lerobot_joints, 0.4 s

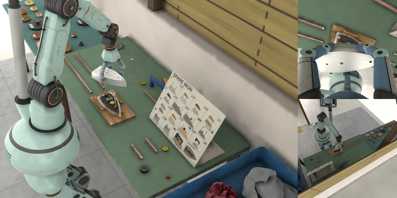R joints -23 9 121 -5 43 126, 352 148 190, 1 -1 -100, -17 -99 1, 86, tips 0 -46 146, 32 18 147, -61 36 147. Torso joints 276. Base. Camera -260 -1252 1246, 40 67 -63, 86 -51 0
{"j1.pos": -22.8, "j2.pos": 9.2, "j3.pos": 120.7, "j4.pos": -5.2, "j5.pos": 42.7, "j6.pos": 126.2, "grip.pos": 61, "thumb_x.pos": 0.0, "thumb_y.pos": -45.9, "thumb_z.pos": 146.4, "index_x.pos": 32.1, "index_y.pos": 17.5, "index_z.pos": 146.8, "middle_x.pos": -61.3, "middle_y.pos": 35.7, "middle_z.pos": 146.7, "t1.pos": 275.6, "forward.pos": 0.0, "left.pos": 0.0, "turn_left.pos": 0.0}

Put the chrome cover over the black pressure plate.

{"j1.pos": -19.0, "j2.pos": 9.0, "j3.pos": 126.4, "j4.pos": -5.2, "j5.pos": 37.6, "j6.pos": 144.6, "grip.pos": 50, "thumb_x.pos": 0.0, "thumb_y.pos": -39.3, "thumb_z.pos": 145.5, "index_x.pos": 24.8, "index_y.pos": 21.4, "index_z.pos": 145.9, "middle_x.pos": -40.8, "middle_y.pos": 21.0, "middle_z.pos": 148.7, "t1.pos": 275.6, "forward.pos": 0.0, "left.pos": -0.2, "turn_left.pos": 0.0}
